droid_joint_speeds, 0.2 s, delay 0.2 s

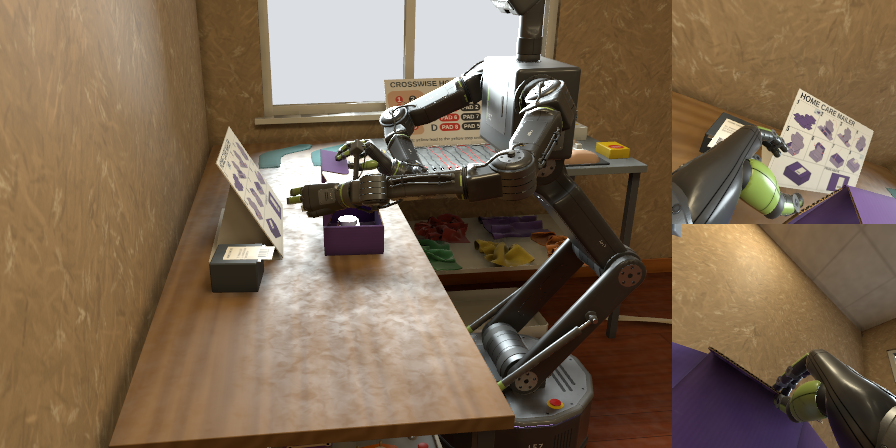R joints 66 9 -109 95 -51 -106 103, 531 30 978, 98 -6 -18, 18 -1 98, 0, tips 16 41 124, 25 55 127, 7 56 126, -10 43 56, -22 42 51. L joints 60 55 -69 77 137 -23 9, 627 221 946, 15 -92 -37, -99 -16 1, 61, tips 15 -10 125, 24 -86 125, 6 -86 125, -10 -40 66, -21 -39 59. Torso joints 388. Base. Camera 700 1738 1447, -8 -93 -36, -100 10 -2

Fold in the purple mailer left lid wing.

[0.00, 0.00, 0.00, 0.00, 0.00, 0.00, 0.00, 1.00, 0.000, 0.000, 0.000, 0.000, 0.000, 0.000, 0.001, -0.005, 0.003, 0.000, 0.000, 0.000, 0.000, 0.000, 0.000, -0.12, 0.02, 0.09, 0.19, 0.02, -0.06, -0.08, 0.33, 0.002, 0.007, 0.001, 0.000, 0.000, 0.000, 0.000, 0.000, 0.000, 0.000, 0.000, 0.000, 0.000, 0.000, 0.000, 0.000, 0.000, 0.000, 0.00]
